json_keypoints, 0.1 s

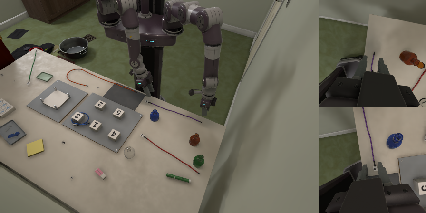R 348 109 92, 11 36 -93, 96 -28 0, 31. L 432 445 93, 5 13 -99, 95 -33 0, 33. Base. Camera 1115 245 956, -61 -6 -79, -15 99 5
{"right": {"points": [334.3, 66.0, 203.0, 323.1, 116.5, 91.8, 372.1, 102.1, 92.0]}, "left": {"points": [426.5, 429.0, 212.0, 457.5, 435.9, 93.3, 407.1, 453.3, 93.1]}, "base": [0.0, 0.0, 0.000]}

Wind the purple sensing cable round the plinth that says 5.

{"right": {"points": [337.2, 75.0, 174.8, 327.2, 123.8, 63.0, 373.2, 109.8, 63.1]}, "left": {"points": [430.6, 414.4, 183.1, 460.9, 434.6, 66.2, 415.1, 449.9, 67.0]}}
